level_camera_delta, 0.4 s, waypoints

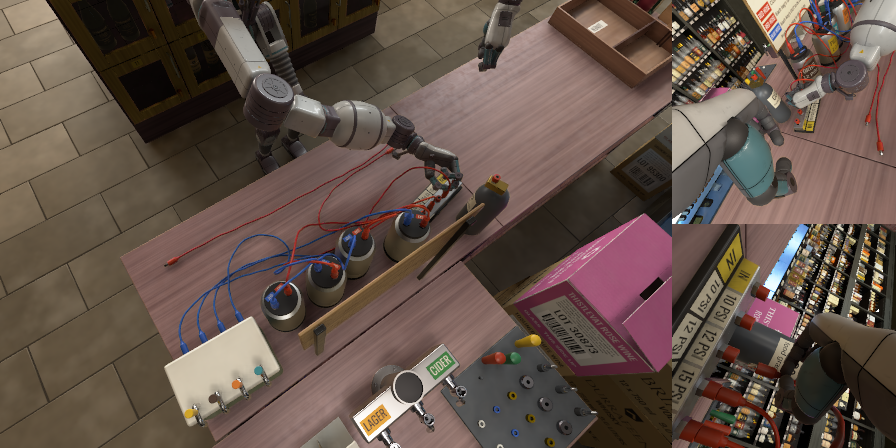R 411 1045 588, 22 13 -97, 98 -4 22, 0, tips 24 47 134, 28 66 137, 9 55 80. L 495 862 943, 0 100 0, 11 0 99, 11, tips 24 -36 133, 26 -80 135, 9 -55 93. Base. Camera 1184, 4 91 40, 100 -4 0

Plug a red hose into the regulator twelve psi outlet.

R498504498500500500501t501509495i502490494m500501499 L500500500500500500499t500500500i500500500m499500499 B500500500
